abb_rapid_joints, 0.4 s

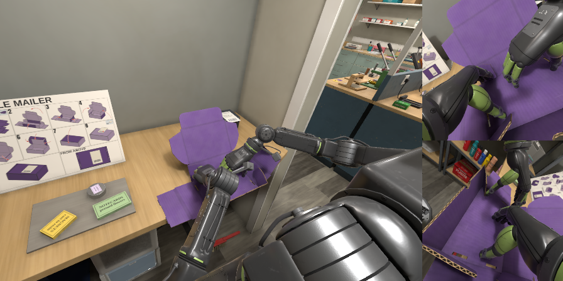R joints 55 16 -67 79 78 -64 -45, 470 46 876, 6 2 -100, -7 100 1, 86, tips 15 -5 124, 21 96 125, 4 96 125, -13 97 122, -28 98 106. L joints 12 32 -31 123 8 -75 55, 454 155 891, 17 -19 -97, -98 -14 -14, 94, tips 16 8 124, 22 -101 126, 4 -101 125, -13 -102 122, -28 -101 104. Torso joints 472. Base. Camera 8 404 1454, 73 -37 -58, -39 -91 10
T_ROB_R: MoveAbsJ [55.4,16.3,-66.8,79.5,78.3,-63.7,-45.0], vmax, fine, tool0;
T_ROB_R: g_MoveTo 86.3;
T_ROB_R: Set_thumb [15.5,-5.1,124.1];
T_ROB_R: Set_index [20.8,96.1,125.3];
T_ROB_R: Set_middle [4.3,96.1,124.7];
T_ROB_R: Set_ring [-12.7,97.3,121.7];
T_ROB_R: Set_little [-27.9,97.8,105.8];
T_ROB_L: MoveAbsJ [12.2,32.4,-31.1,123.4,8.2,-75.4,54.7], vmax, fine, tool0;
T_ROB_L: g_MoveTo 93.9;
T_ROB_L: Set_thumb [15.7,7.6,124.5];
T_ROB_L: Set_index [22.0,-101.1,125.8];
T_ROB_L: Set_middle [4.0,-101.5,125.4];
T_ROB_L: Set_ring [-12.6,-102.1,121.7];
T_ROB_L: Set_little [-27.7,-100.9,104.2];
Set_torso [471.6];
Set_base [0.0,0.0,0.0];

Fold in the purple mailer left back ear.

T_ROB_R: MoveAbsJ [54.4,16.4,-67.1,78.4,78.4,-63.0,-46.6], vmax, fine, tool0;
T_ROB_R: g_MoveTo 83.5;
T_ROB_R: Set_thumb [14.6,-2.3,124.6];
T_ROB_R: Set_index [21.4,95.8,125.5];
T_ROB_R: Set_middle [4.2,96.9,124.9];
T_ROB_R: Set_ring [-12.6,96.9,121.4];
T_ROB_R: Set_little [-27.7,97.6,106.0];
T_ROB_L: MoveAbsJ [6.9,45.1,-21.5,124.1,23.1,-68.2,53.0], vmax, fine, tool0;
T_ROB_L: g_MoveTo 93.8;
T_ROB_L: Set_thumb [15.4,8.3,124.2];
T_ROB_L: Set_index [21.0,-102.7,124.9];
T_ROB_L: Set_middle [4.1,-101.6,125.4];
T_ROB_L: Set_ring [-12.6,-101.4,121.9];
T_ROB_L: Set_little [-27.7,-101.1,104.1];
Set_base [-0.1,-0.1,0.0];
